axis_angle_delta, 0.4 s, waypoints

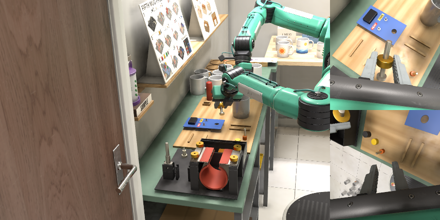R 464 189 184, -4 45 -89, 52 -76 -40, 27. L 514 319 175, 41 -51 -76, -86 -50 -12, 29. Base. Camera 69 1851 849, 38 -84 -39, -92 -38 -7

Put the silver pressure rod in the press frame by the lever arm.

right position: -2.2 4.1 -5.3; rotation: -0.28 -0.37 0.89 27.0
left position: 2.3 11.8 0.1; rotation: 0.33 0.40 0.86 28.6; gripper: 1.9
base: 0.0 0.0 0.0
